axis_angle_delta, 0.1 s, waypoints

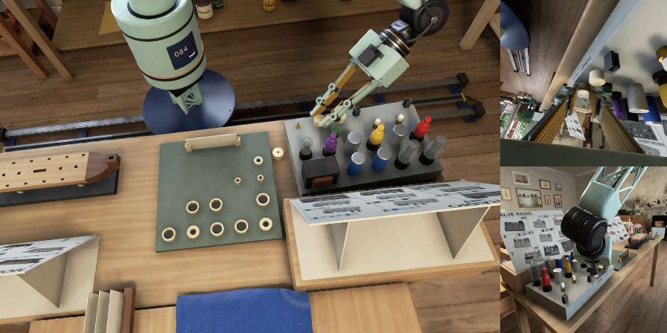R 788 48 92, -19 -74 -65, 97 -25 0, 30. Base. Camera 1109 -459 880, -39 27 -88, 68 73 -8

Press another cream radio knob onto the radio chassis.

position: 0.0 0.0 0.0; rotation: -0.67 0.74 0.10 0.4; gripper: 4.2
base: 0.0 0.1 0.0
